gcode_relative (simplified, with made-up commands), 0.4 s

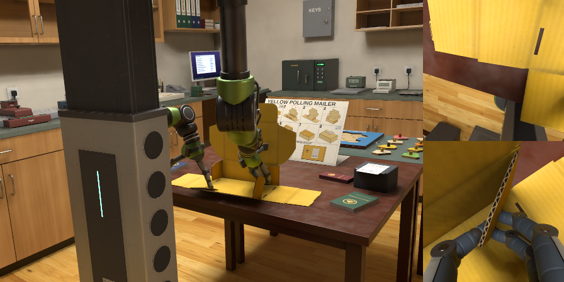R 524 -72 22, 42 -23 -88, -45 -89 2, 0, tips 0 -8 144, 12 13 147, -12 3 144. L 367 159 45, -2 24 -97, 3 -97 -24, 126, tips 0 99 130, 12 -100 130, -12 -99 131. Base. Camera -773 -715 501, 81 54 -21, 55 -84 -4

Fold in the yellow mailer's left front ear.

T2 G91 G1 X16.9 Y41.0 Z38.7 A3.3 B-11.9 C-0.1 S126.1
T2 M100 (thumb) 0.0 -14.6 10.9
T2 M100 (index) 0.0 13.4 8.7
T2 M100 (middle) 0.0 13.5 9.3
